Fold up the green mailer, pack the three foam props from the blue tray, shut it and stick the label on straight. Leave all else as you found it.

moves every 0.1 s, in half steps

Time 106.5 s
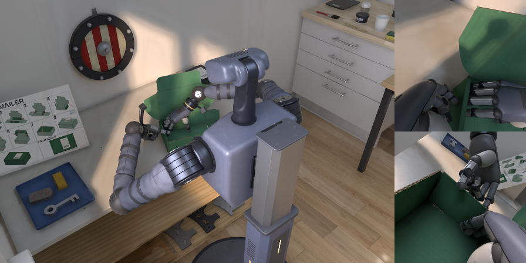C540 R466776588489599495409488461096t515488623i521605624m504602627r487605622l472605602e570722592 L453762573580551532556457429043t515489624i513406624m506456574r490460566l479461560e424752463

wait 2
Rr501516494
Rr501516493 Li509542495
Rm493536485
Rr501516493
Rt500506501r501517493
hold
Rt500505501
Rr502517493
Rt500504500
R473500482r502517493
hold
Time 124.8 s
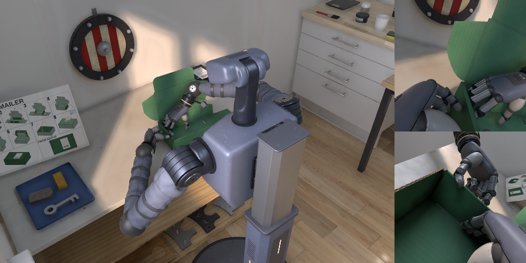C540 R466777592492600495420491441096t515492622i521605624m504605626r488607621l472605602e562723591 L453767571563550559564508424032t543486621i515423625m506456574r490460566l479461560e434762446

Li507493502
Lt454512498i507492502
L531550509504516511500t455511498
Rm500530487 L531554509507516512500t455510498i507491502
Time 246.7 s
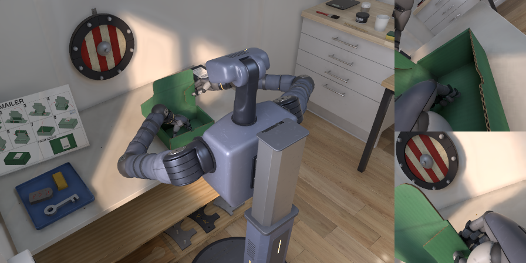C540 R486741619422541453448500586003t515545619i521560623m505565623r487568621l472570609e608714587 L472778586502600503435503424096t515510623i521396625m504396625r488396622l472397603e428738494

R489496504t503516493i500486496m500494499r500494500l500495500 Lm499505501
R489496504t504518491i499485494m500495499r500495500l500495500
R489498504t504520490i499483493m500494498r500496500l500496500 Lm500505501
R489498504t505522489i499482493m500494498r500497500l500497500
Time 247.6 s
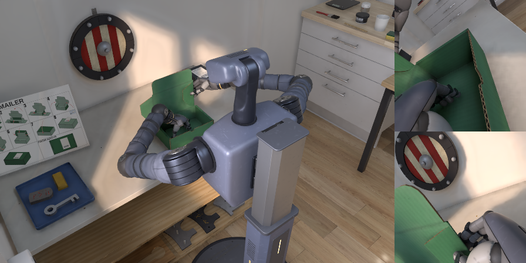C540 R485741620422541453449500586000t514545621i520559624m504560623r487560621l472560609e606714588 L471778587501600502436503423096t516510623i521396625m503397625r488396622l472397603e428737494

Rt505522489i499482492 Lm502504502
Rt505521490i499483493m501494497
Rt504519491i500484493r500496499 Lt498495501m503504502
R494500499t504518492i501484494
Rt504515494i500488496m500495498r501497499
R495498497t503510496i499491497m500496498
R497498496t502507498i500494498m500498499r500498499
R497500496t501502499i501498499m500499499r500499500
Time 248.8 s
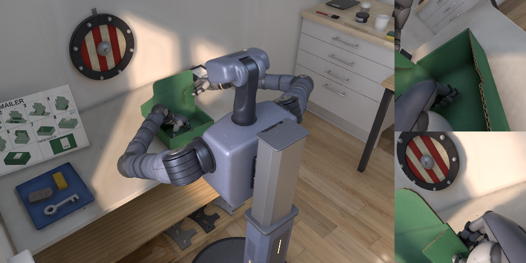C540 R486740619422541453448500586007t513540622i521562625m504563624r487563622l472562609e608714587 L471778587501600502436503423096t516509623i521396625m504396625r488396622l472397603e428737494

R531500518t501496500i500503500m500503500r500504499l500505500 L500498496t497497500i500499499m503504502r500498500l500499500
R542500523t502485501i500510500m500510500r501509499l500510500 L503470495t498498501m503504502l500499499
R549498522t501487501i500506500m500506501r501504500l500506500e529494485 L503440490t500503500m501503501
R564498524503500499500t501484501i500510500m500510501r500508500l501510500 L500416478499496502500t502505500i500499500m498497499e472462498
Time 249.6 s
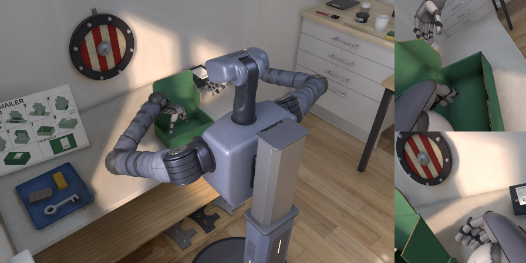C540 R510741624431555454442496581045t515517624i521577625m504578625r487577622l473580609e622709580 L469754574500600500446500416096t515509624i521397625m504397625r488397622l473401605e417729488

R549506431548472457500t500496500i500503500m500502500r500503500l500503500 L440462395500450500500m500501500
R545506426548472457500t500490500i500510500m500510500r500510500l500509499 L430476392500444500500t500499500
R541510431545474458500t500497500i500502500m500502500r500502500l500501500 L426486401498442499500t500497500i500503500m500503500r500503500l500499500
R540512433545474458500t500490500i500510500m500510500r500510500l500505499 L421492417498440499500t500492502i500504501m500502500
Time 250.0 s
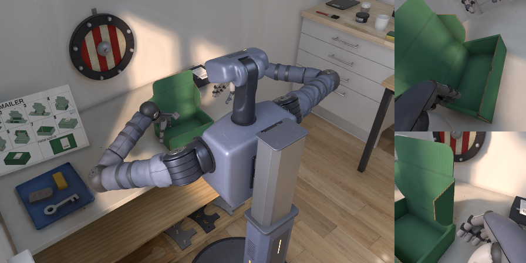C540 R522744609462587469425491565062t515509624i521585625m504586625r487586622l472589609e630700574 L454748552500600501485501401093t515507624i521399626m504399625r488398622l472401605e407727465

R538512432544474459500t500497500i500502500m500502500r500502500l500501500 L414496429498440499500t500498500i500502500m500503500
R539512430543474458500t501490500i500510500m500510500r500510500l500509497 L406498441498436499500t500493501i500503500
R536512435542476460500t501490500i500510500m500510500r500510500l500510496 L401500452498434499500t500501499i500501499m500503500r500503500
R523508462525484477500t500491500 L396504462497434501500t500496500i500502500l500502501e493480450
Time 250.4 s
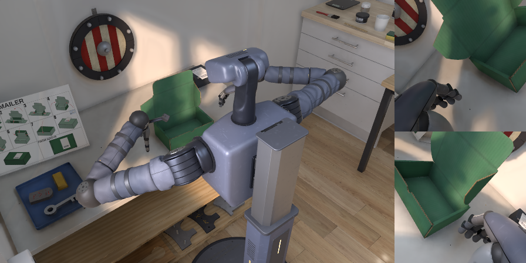C540 R531747595496600497412498547082t515499624i521595625m504595625r487596622l472596607e634697570 L434747538501600501533500406083t515501625i521403626m504402625r488401622l472401605e404723447

R507502490508494493500 L395506469499432502500t500486501i500507501m500506500e496482462
L396506471499432502500t500498500i500503500m500501500
L394504471500432500500t499503499m500502500r500503500
L395504469500434500500t500503499i500499500m500501500l500502501
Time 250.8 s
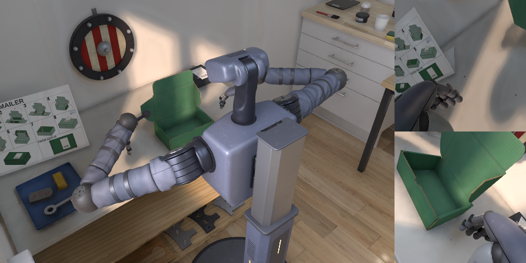C540 R533747594499600500411499545090t515494624i521599625m504599625r487600622l472600605e634697570 L411748531501600501576500434076t515497625i521407626m504405625r488404622l472403606e404720440

L397504470499434502500t500504499i500499500m500501500r500502500l500501500
L399504471499434502500t500502500l500502501
R500502500 L400504473500436500500t500500499i500502500m500503500r500502500l500502501
L400504471498436499500t500494500i500501500m500502500l500503501e496496518
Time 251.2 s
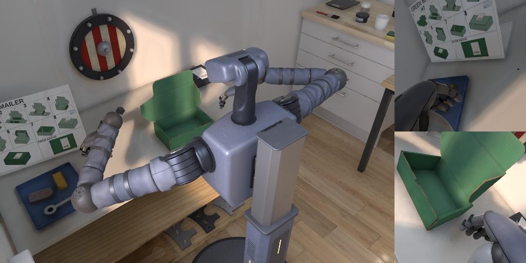C540 R532747594499600500411499545090t515494624i521599625m504599625r487600622l472600605e634697570 L388749524500600501598500479078t515500625i521407626m504407625r488406622l472404607e404720440

L400504471498436499500t500498500i500502500m500502500l500501500
L402504472499438502500t500492501i500504500m500503500l500501500
L402504472499438502500t500499500i500502500r500503500l500502501
L400502471499436502500t500498500i500499500m500501500
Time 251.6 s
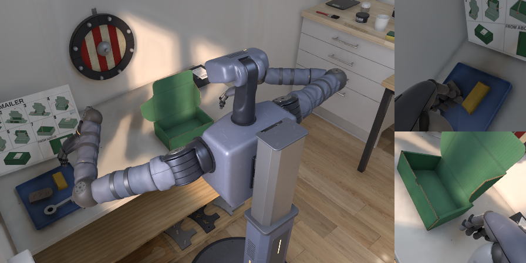C540 R532747594499600500411499545090t515494624i521599625m504599625r487600622l472600605e634697570 L366750518500600500596499528068t515493625i521410626m504410625r488408622l472407608e403720447

L408504475499440502500t500492500i500503500m500502500
L444502486500464500500t500499500i500501500m500501500
L482500496t500494500i500504500m500503500
Lt500506500i500500499m500499500
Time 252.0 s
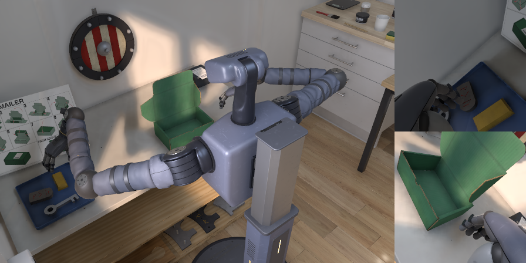C540 R532747594499600500411499545090t515494624i521599625m504599625r487600622l472600605e634697570 L353750514501600500584499554063t515490625i521412626m504412625r488410622l472409608e403719454

L502500501499500502500m500499500
Li500498500
Lt500503499
hold
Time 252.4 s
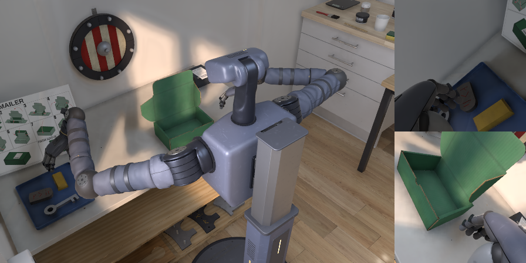C540 R532747594499600500411499545090t515494624i521599625m504599625r487600622l472600605e634697570 L353750514500600500584500554069t515495625i521411625m504411625r488410622l472409608e403719454

R503498499 L501498498
L503496495
R503498499
L503498499
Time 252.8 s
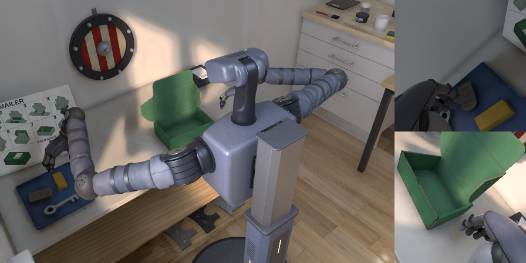C540 R533747594499600500411499545090t515494624i521599625m504599625r487600622l472600605e635697570 L353750513500600500584500554070t515496624i521411626m504411625r488410622l472409608e403719454

hold
hold
L486524506t500497500i500502500m500503500r500502500l500502501
L472550511t500495500i500501500m500501500r500506500l500505501e505508513
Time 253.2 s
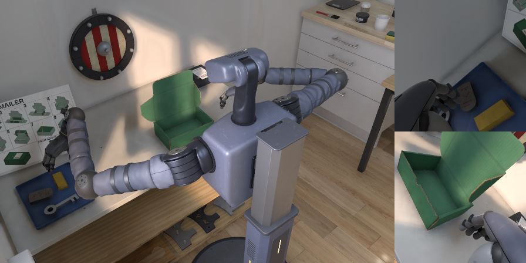C540 R533747594499600500411499545090t515494624i521599625m504599625r487600622l472600605e635697570 L352751514500600500584500554069t515495624i521411626m504411625r488411622l472409609e403720454

L469560514t500491500i500503500m500502500e506512519
L471556515t500494500i500504500m500505500r500505500l500504500e506510519
R500500500 L474554512i500504500r500503500l500503500e507514521
L480550508i500504500m500505500e507514517
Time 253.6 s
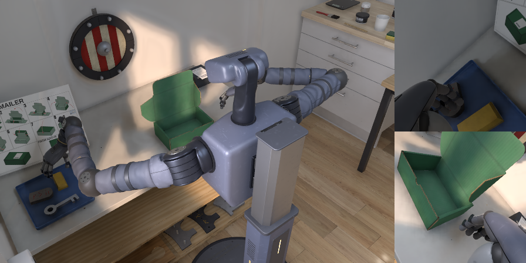C540 R533747594499600500411499545090t515494624i521599625m504599625r487600622l472600605e635697570 L346764517500600500584500554057t515488624i521415626m504416625r488417622l473415609e405722459

L488546505t500497500i500501500m499500500
L491540505t500492500i500503500m500501500
L495538502t500501500i500502500
L498536499
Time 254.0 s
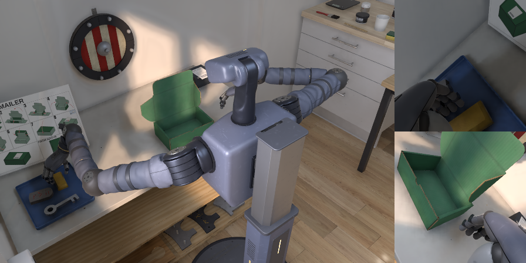C540 R533747594499600500411499545090t515494624i521599625m504599625r487600622l472600605e635697570 L343774518500600500584500554050t515483624i521418626m504418625r488418622l472416610e406725462

L503522499
hold
L500498500
Lt500496500i500504500m500504500r500504500l500503500
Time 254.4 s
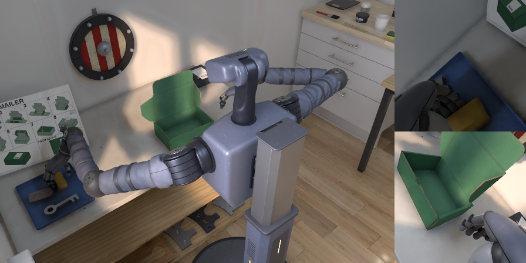C540 R533747594499600500411499545090t515494624i521599625m504599625r487600622l472600605e635697570 L344776518500600500584500554054t515488624i521419626m504418625r488418622l472417610e407726462

Lt500495500i500505500m500505500r500505500
Lt500495500i500505500m500505500r500505500l500503500
Lt500496500i500505500m500505500r500505500l500503500
Lt500496500i500505500m500505500r500505500l500503500
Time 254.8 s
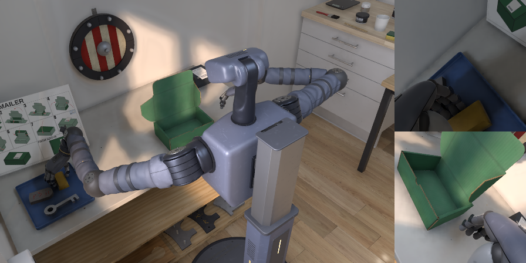C540 R533747594499600500411499545090t515494624i521599625m504599625r487600622l472600605e635697570 L344776518500600500584500554042t515482624i521425626m504425625r488425622l472421610e406726462

Li500506500m500505500r500505500l500503500
Lt500496500i500506500m500505500r500505500l500503500
Lt500499500i500501500m500501500r500506500l500506500
Lt500495499i500502499l500508500
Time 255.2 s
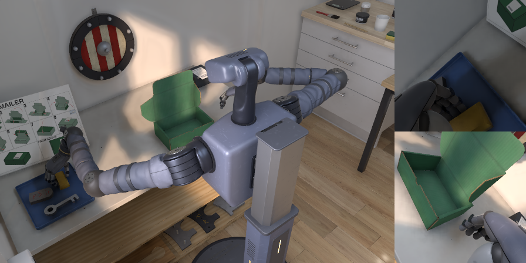C540 R533747594499600500411499545090t515494624i521599625m504599625r487600622l472600605e635697570 L344776518500600500584500554038t515481624i521429626m504428626r488431622l472427610e406726462

Lt500490499i500504499m500501499
Lt500493499i500503499r500501500
Lt500493499i500504499m500502499l500502500
Lt500493499i500505499m500503500r500502499l500502500
hold
Lm500502500
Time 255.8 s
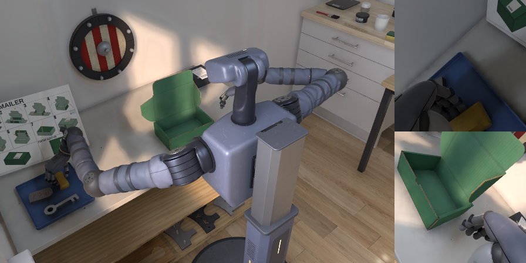C540 R533747594499600500411499545090t515494624i521599625m504599625r487600622l472600605e635697570 L344776518500600500584500554034t516479624i521430625m504430625r488432621l472433610e406726462

L500496500t500492499r500501500l500501500
L500478500
L504452502m500502500
L528424511502506501500
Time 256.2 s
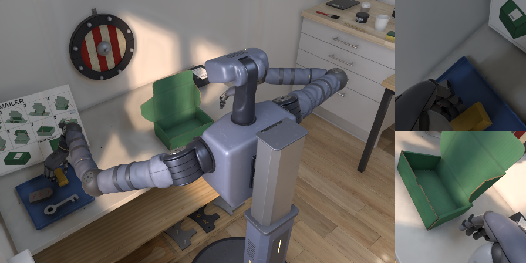C540 R533747594499600500411499545090t515494624i521599625m504599625r487600622l472600605e635697570 L345769518500600500584500554033t516478624i521430625m504430626r488432622l472433610e406725461

L556406523500510500500
L569412527500516500500t499493499i500505500m500503499l500501500
L574428532500522500500e493482492
L584448537498532499500
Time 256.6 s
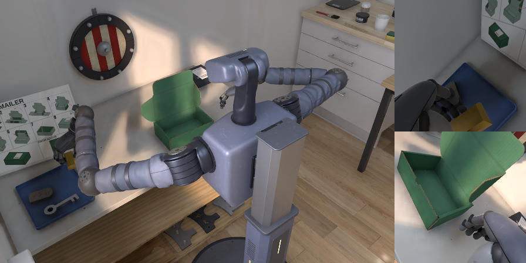C540 R533747594499600500411499545090t515494624i521599625m504599625r487600622l472600605e635697570 L360751525499600501591501541032t515478624i521431626m504431625r488432622l472434610e404721459

L600464542498542499500
L614480549501550498500
L619490552501556498500e504508502
L622498551499560497500e504508506
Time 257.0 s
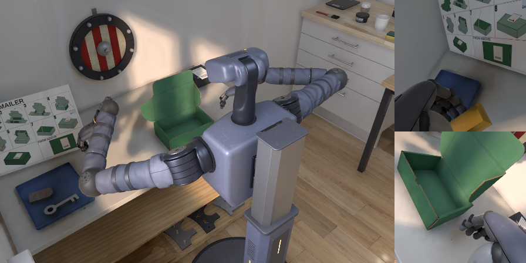C540 R533747594499600500411499545090t515494624i521599625m504599625r487600622l472600605e634697570 L385747536499600500600501503032t515478624i521431626m504431625r488432622l472434610e404722458

L619500549498558499500e506510516
R504500506 L618500551500556500500t501492499i499505499m500503500r500502500l500502500e507510526
R509500513 L618500551501556498500
R512500517 L616500550501554498500
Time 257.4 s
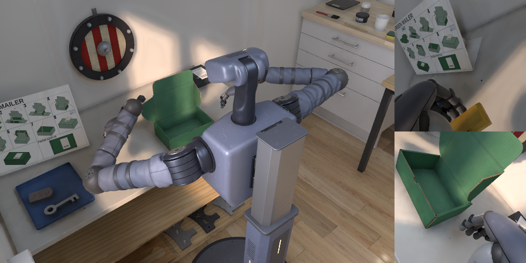C540 R534747596499600500411499545090t515494624i521599625m504599625r487600622l472600605e635696569 L411747546499600500592501460031t515478625i521432626m504431626r488433622l472436610e406724464

R512500517 L616500550501552498500
R512498517 L616498550501552498500
R511500514 L613500551498550499500e520502559
R507500508 L611500554500544500500
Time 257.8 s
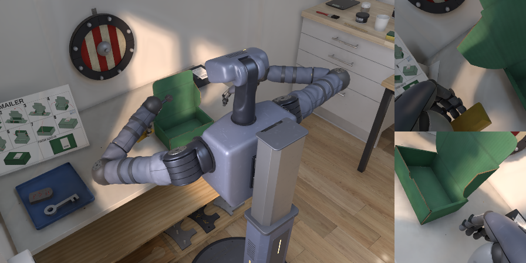C540 R536747599499600500411499545090t515494624i521599625m504599625r487600622l472600605e636696568 L437747558499600500570500428031t515477625i520432626m504432626r488433622l472436610e410726475

L608500562501536498500
L603504568501526498500
L598504572500520500500
L596506578500512500500e560492587
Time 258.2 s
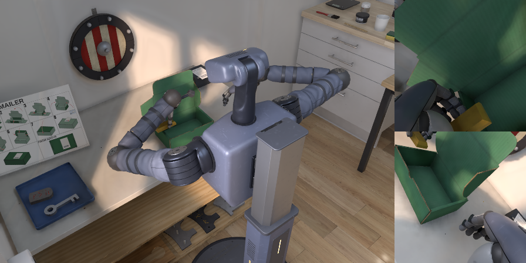C540 R537747599499600500411499545090t515494624i521599625m504599625r487600622l472600605e636696568 L460748573500600499555500416030t515477625i520432626m504432626r488433622l472436610e420727493

R500500500 L593508583e558470586
L592508590e571464588
L592512590503500499500e584480579
L582526578e579490561
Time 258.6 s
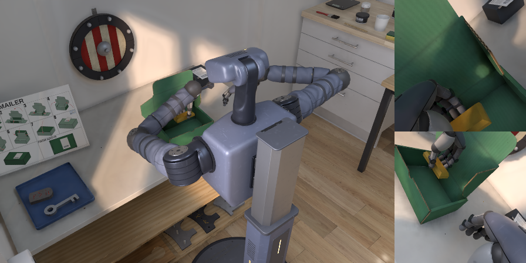C540 R537747599499600500411499545090t515494624i521599625m504599625r487600622l472600605e636696568 L480751593500600500554500416030t515477625i520432626m504432626r488433622l472436610e437722512

L563542562e559482544
L535562537e528476525
L513576515e505482509
L501572503e498500499
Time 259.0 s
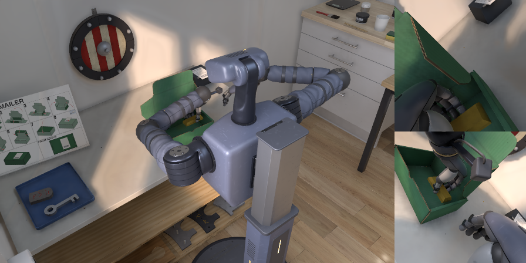C540 R537747599499600500411499545090t515494624i521599625m504599625r487600622l472600605e636696568 L487765600500600500554500416030t515477625i520432626m504432626r488433622l472436610e445718519

L496560498
L498542499
L498530499
L500524500
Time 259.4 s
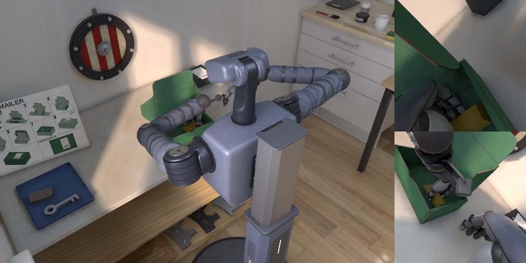C540 R537747599499600500411499545090t515494624i521599625m504599625r487600622l472600605e636696568 L487774600500600500554500416030t515477625i520432626m504432626r488433622l472436610e446721518

L498522499t499492498m500502499r500501500
L498514499
hold
hold
hold
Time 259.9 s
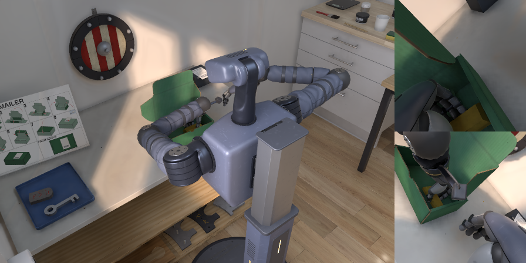C540 R537747599499600500411499545090t515494624i521599625m504599625r487600622l472600605e636696568 L487776600500600500554500416030t515477624i520432626m504432626r488433622l472436610e446723518

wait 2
Lt500496499i500502499m500501499
Lt500501500i500500501m500501500r500501500
Lt500501500i500498500m500498500r500498500l500498500
Lt500502500i500498500m500497500r500497500l500497500
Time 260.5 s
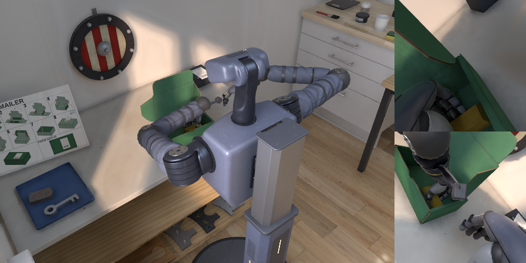C540 R537747599499600500411499545090t515494624i521599625m504599625r487600622l472600605e636696568 L487776600500600500554500416032t515479624i520431626m504431626r488433622l472436610e446723518

hold
Lm500499500
Lt500507500i500491500m500492500r500489500l500489500
Lt500508500i500491500m500491500r500489500l500486500
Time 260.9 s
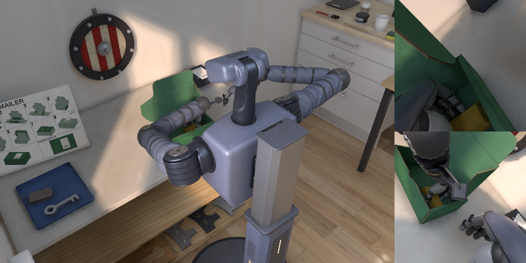C540 R537747599499600500411499545090t515494624i521599625m504599625r487600622l472600605e636696568 L487776600500600501554500416039t515481624i520427626m504427625r488428622l472431610e446723518

Lt500506500m500493500l501487499
Lt500502500
hold
Ll500499500
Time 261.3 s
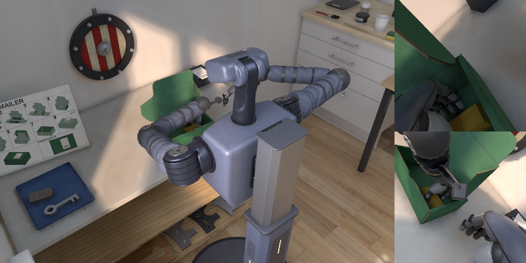C540 R537747599499600500411499545090t515494624i521599625m504599625r487600622l472600605e636696568 L487776600500600500554500416051t515487624i521420626m504420625r488420622l473418609e446723518

L501470498
L500418500e488458510
L492392494e477430511
L481400480e464426500
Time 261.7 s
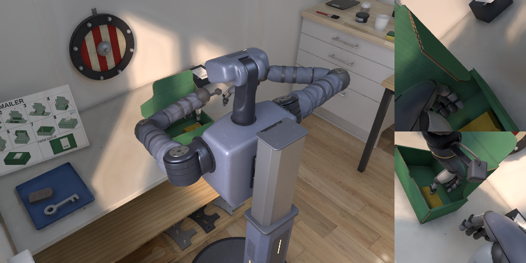C540 R537747599499600500411499545090t515494624i521599625m504599625r487600622l472600605e636696568 L486762599500600501554501416051t515487624i521420626m504420625r488420622l473418609e443714519

L462426459t500503500i500497500m500497500r500497500l500497500e447446481
L439454439
L420474423t500505500i500494500m500494500r500494500l500495500
L413484413m500496500
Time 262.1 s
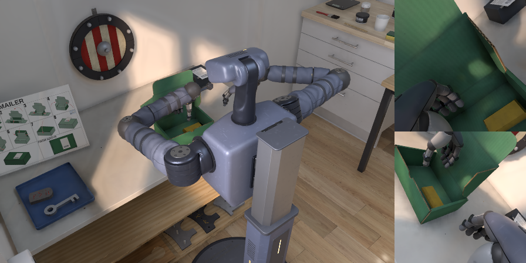C540 R537747599499600500411499545090t515494624i521599625m504599625r487600622l472600605e636696568 L474750587500600501554501416058t515490624i521417626m504417625r488416622l472414609e428707510

L411490410t500505500i500495500m500495500r500495500l500496500e413494409
L409492413l500497500
L408492415
L404496418498502499500
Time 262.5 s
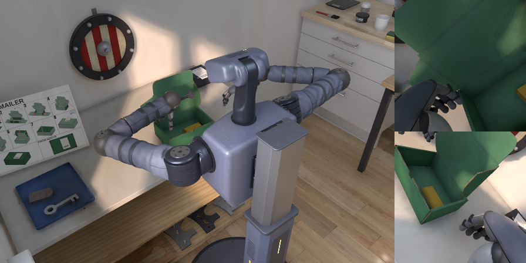C540 R537747599499600500411499545090t515494624i521599625m504599625r487600622l472600605e636696568 L454748567500600501554501416067t515494624i521412626m504412625r488412622l472410609e410707488

L400498422t500503500i500498499m500497500r500498500l500498499e449492381
L398500426497502501500e456482376
L397500429m500498500l500497499
L396502431500502500500
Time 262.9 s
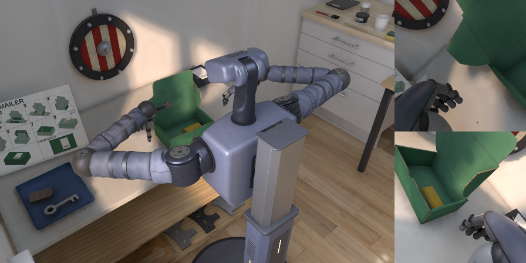C540 R537747599499600500411499545090t515494624i521599625m504599625r487600622l472600605e636696568 L432747551500600500553500415072t515497624i521410625m504410625r487410622l473411609e401704461

L395502433500504500500
L393502432500504500500
L393502432
L395502433500502500500
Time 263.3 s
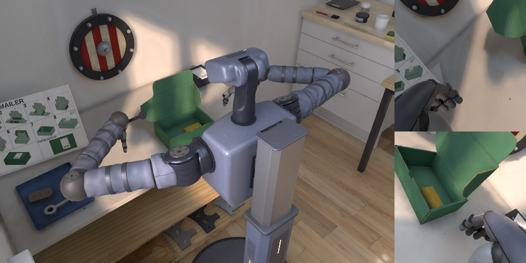C540 R537747599499600500411499545090t515494624i521599625m504599625r487600622l472600605e636696568 L408748536500600501551500414072t515497624i521410625m504410625r487410622l472408608e401702435

L395502433500504500500
L395502433
L396502436499502502500
L399502437499504502500
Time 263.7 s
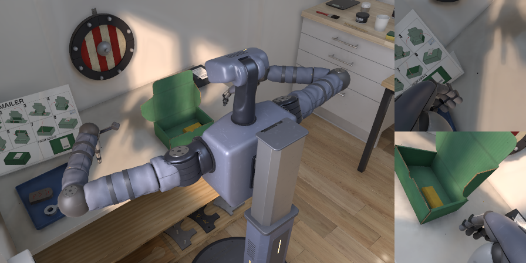C540 R537747599499600500411499545090t515494624i521599625m504599625r487600622l472600605e636696568 L385748521500600501549500413072t515497624i521410625m504410625r487410622l472408608e405699419

L401502438
L401502438500504500500
L403502439
L401502438499502502500
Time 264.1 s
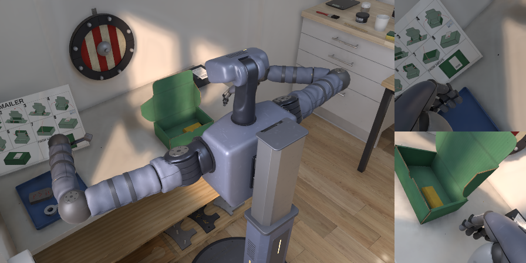C540 R537747599499600500411499545090t515494624i521599625m504599625r487600622l472600605e636696568 L363749507501600501547500411072t515497624i521410625m504410625r487410622l472408608e407698413

L401502438499504502500
L403502439e492498512
L403504439500504500500e489498523
L401502438
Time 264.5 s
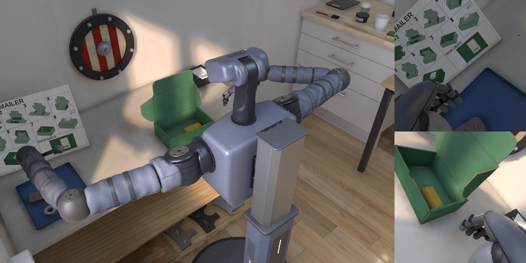C540 R537747599499600500411499545090t515494624i521599625m504599625r487600622l472600605e636695568 L341749494501600501544500410072t515497624i521410625m504410625r487410622l472408608e406698416

L425502452499502502500
L464500478
hold
hold
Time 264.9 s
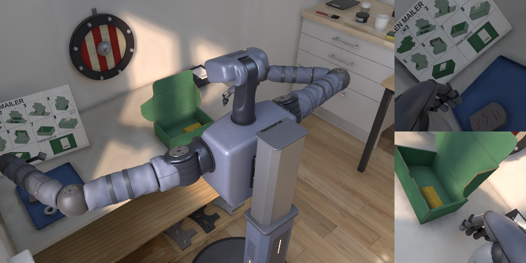C540 R537747599499600500411499545090t515494624i521599625m504599625r487600622l472600605e636695568 L331749487500600501543500410072t515497624i521410625m504410625r487410622l472408608e404699421

hold
hold
L502548519500502500500
L504590538500504500500t500502500i500498500m500498500r500498500l500499499
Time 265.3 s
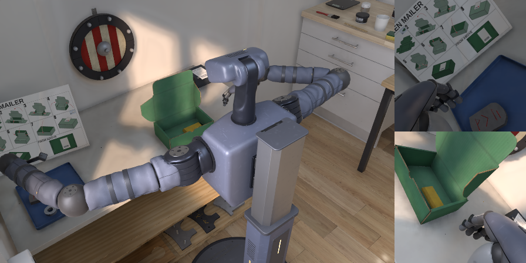C540 R537747599499600500411499545090t515494624i521599625m504599625r487600622l472600605e636695568 L331753489500600501543501410072t515497624i521410625m504410625r487410622l472408608e404700422

L504594538498504499500
L501574525500504500500m500499500
L503554512
L503540504
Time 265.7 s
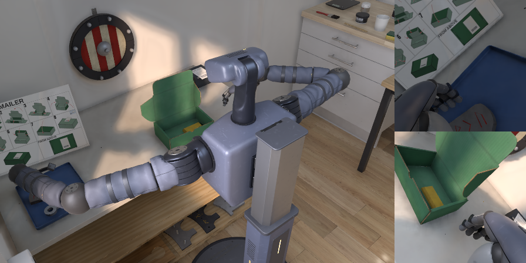C540 R536747599499600500411499545090t515494624i521599625m504599625r487600622l472600605e636695568 L332770495501600500540500408075t514499624i521408625m504408625r487408622l473410609e403706428

L500534500
L499530502t501495500i500506500m500504500r500503500l499503500
L499518502i500507500m500505500r500504500l499504500
Lt500495500i500507500m500505500l499503500
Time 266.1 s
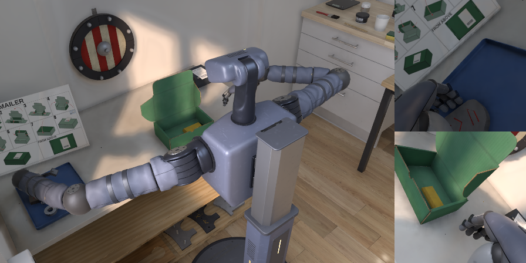C540 R536747599499600500411499545090t515494624i521599625m504599625r487600622l472600605e636695568 L331777495500600500540500408068t515495624i521413625m504411625r487410622l473415610e403709430

Lt500495500i500506500m500505500r500504500l499499499
Lt500495500i500506500m500505500r500504500l499497498
Lt500495500i500506500m500505500r500504500l499496498
Lt500495500i500505500m500505500r500505500l499492498
